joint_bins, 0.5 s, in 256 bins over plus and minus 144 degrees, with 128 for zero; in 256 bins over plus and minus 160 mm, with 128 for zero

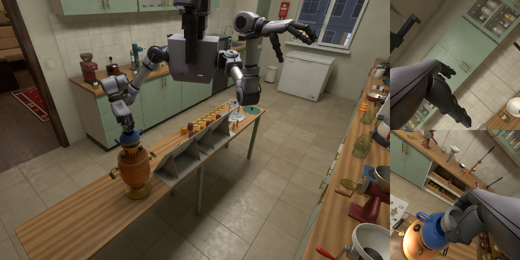R joints 13 35 130 63 -98 -16, 443 -274 506, 1 0 -100, 61 79 1, 46, tips 15 16 124, 23 78 125, 5 77 125, -12 42 56, -28 39 51. L joints 72 17 118 137 110 164, 511 433 955, 27 67 -69, -50 -51 -70, 96, tips 15 12 123, 26 -105 124, 5 -106 125, -16 -106 122, -40 -102 103. Torso joints 696. Base. Camera 1314 210 1117, -82 -12 -55, -16 99 4

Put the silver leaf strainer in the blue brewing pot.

128 128 128 128 128 128 82 128 128 128 128 128 128 128 128 128 128 128 128 128 128 128 128 128 128 128 128 128 255 128 128 128 128 128 128 128 128 128 128 128 128 128 128 128 128 128 128 128
